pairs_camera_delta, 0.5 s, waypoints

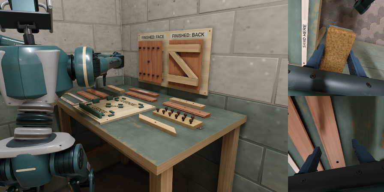R -335 -81 1446, 1 97 26, 76 -18 63, 72. L -612 -71 1186, 0 97 26, -76 17 -63, 51. Base. Camera 361, -1 -97 -26

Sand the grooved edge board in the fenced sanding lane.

R: position x=+190 y=-7 z=-10 rotation rx=+2.6 ry=-0.2 rz=-3.2 | L: position x=+0 y=+0 z=+0 grip=-10 | base forward=+0 left=+0 turn_left=+0.0
